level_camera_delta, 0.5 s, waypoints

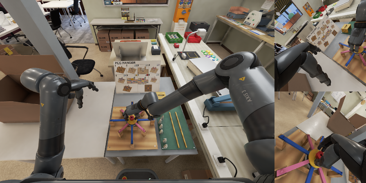R -39 635 321, -6 100 0, -100 -6 1, 37, tips 16 20 123, 26 73 125, 6 74 124, -13 40 67. L -255 416 331, -1 100 -1, -33 -1 -94, 96, tips 17 13 122, 29 -106 123, 6 -107 125, -18 -107 121. Base. Head 0 49. Camera 759, 0 75 66, 100 0 0

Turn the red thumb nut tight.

R502498504501400500501t500501500i500500500m500499500r500500499 L498501501500500500500 B500500500
